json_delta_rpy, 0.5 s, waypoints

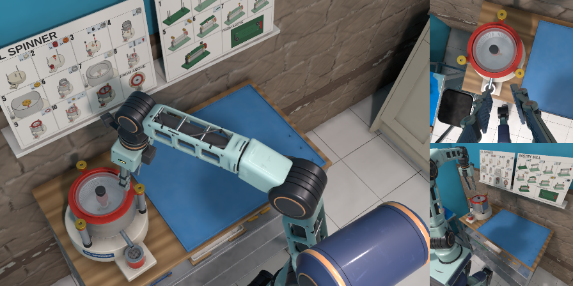R 507 122 384, 14 3 -99, 25 -97 0, 37. Base. Camera -3 526 1445, 32 -48 -82, -78 -62 6

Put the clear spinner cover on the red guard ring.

{"arm": {"position": {"x": -2.5, "y": -0.2, "z": 3.1}, "rotation": {"roll": -0.1, "pitch": 0.5, "yaw": 0.0}}}
